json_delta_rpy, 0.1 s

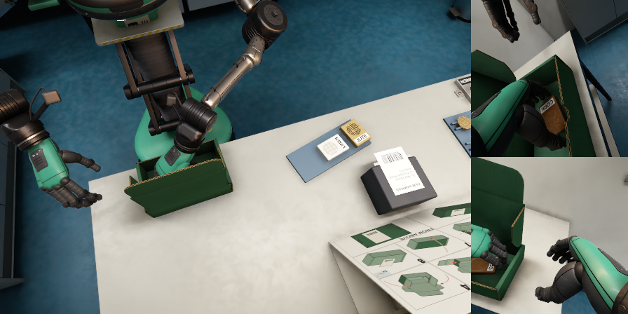R 554 -170 974, 14 39 -91, 99 -5 13, 63, tips 15 8 124, 21 86 125, 4 85 126, -13 86 121, -28 89 109. L 561 6 878, 12 5 -99, -33 94 1, 84, tips 15 3 124, 21 -96 125, 4 -96 125, -13 -97 122, -27 -97 106. Base. Camera 844 94 1565, -39 10 -92, 29 96 -2

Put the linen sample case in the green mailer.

{"left": {"position": {"x": -2.9, "y": 1.1, "z": 19.4}}}
